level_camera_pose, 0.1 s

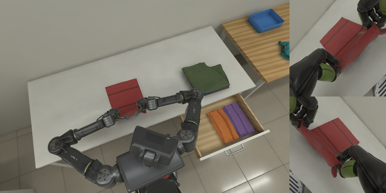R -42 1155 444, 5 99 -15, -59 15 79, 0, tips 13 50 120, 23 57 126, 4 58 126, -13 51 121, -28 53 109. L -209 1155 380, 5 99 -14, 10 -14 -98, 0, tips 17 -48 121, 21 -57 126, 4 -53 124, -12 -51 121, -28 -53 109. Base. Camera 2066, -2 90 43, 100 2 0
R489789361505599485441515579000t500500500i500500500m500500500r500500500l500500500 L448789345505599486510486402000t500500500i500500500m500500500r500500500l500500500 B500500500

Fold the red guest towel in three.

R488788364505598483441517579000t507528482i497476489m501488494r500501500l500501500 L447788349507598484510483402000t504470481i498523490m501509496
